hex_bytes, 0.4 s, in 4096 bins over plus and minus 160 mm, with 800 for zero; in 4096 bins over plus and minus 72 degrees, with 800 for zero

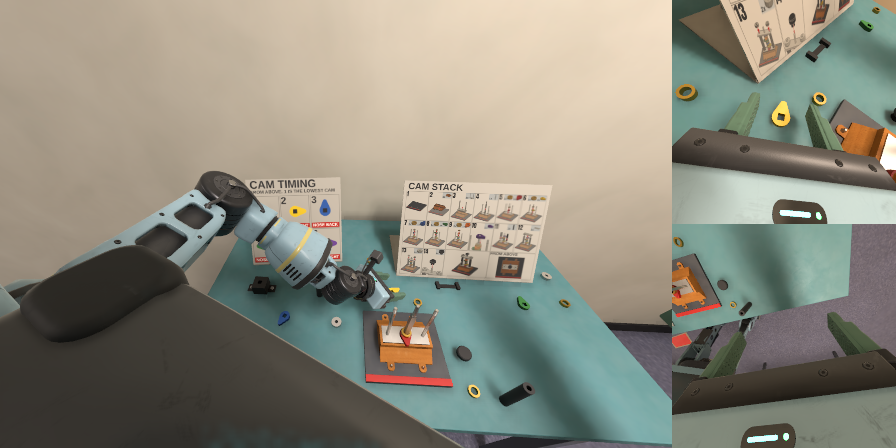R 503 282 138, -1 100 1, 100 1 -5, 109. L 165 560 379, 74 56 37, 45 0 -89, 62. Base. Camera 598, 0 65 76, 100 0 0

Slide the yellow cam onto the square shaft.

80080080080080080001C77780785A7E1801817A46800800800
